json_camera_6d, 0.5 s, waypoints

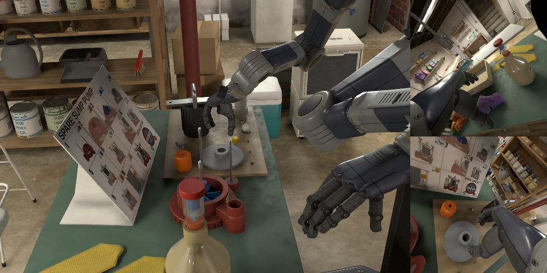R 43 -26 1347, 5 86 51, -74 -31 60, 58, tips 15 10 124, 24 83 125, 6 83 125, -10 40 66, -21 39 60. L 203 129 698, -20 90 38, 96 10 26, 96, tips 15 12 123, 21 -106 124, 4 -106 125, -13 -107 122, -28 -104 102. Base. Camera 789, -5 -86 -51
{"right": {"position": [0.043, -0.026, 1.347], "rotation": [-0.670, 0.404, -0.622, -0.740, -0.311, 0.596], "gripper": 0.058, "thumb": [0.015, 0.010, 0.124], "index": [0.024, 0.083, 0.125], "middle": [0.006, 0.083, 0.125], "ring": [-0.010, 0.040, 0.066], "little": [-0.021, 0.039, 0.060]}, "left": {"position": [0.203, 0.129, 0.698], "rotation": [-0.197, -0.419, 0.887, 0.960, 0.100, 0.260], "gripper": 0.096, "thumb": [0.015, 0.012, 0.123], "index": [0.021, -0.106, 0.124], "middle": [0.004, -0.106, 0.125], "ring": [-0.013, -0.107, 0.122], "little": [-0.028, -0.104, 0.102]}, "base": [0.000, 0.000, 0.000]}

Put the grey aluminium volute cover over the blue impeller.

{"right": {"position": [0.049, 0.041, 1.394], "rotation": [-0.676, 0.413, -0.610, -0.735, -0.316, 0.600], "gripper": 0.057, "thumb": [0.015, 0.011, 0.124], "index": [0.024, 0.083, 0.125], "middle": [0.006, 0.083, 0.125], "ring": [-0.010, 0.040, 0.065], "little": [-0.021, 0.039, 0.060]}, "left": {"position": [0.203, 0.129, 0.698], "rotation": [-0.197, -0.418, 0.887, 0.960, 0.099, 0.260], "gripper": 0.096, "thumb": [0.015, 0.012, 0.123], "index": [0.021, -0.106, 0.124], "middle": [0.004, -0.106, 0.125], "ring": [-0.013, -0.107, 0.122], "little": [-0.028, -0.104, 0.102]}, "base": [0.000, 0.000, 0.000]}
